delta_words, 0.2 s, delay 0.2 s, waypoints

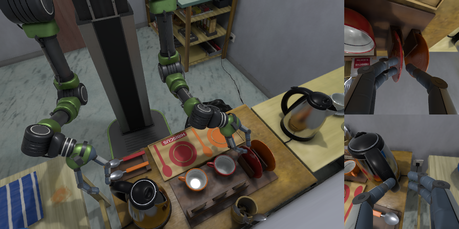R -249 664 223, 49 64 -59, -77 0 -64, 25, tips 0 -21 145, 12 21 146, -12 21 146. L 271 738 395, 59 67 -44, 74 -23 64, 15, tips 0 17 145, 12 -15 147, -12 -15 147. Base. Camera 865, -2 80 61, 100 3 0

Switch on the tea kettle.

R right 3 down 7 near 1 tipleft 1 open 2t500498501i500500500m500500500 L right 1 down 2 near 1 tipleft 1 open 1t500501500i500499500m500499500 B501500500
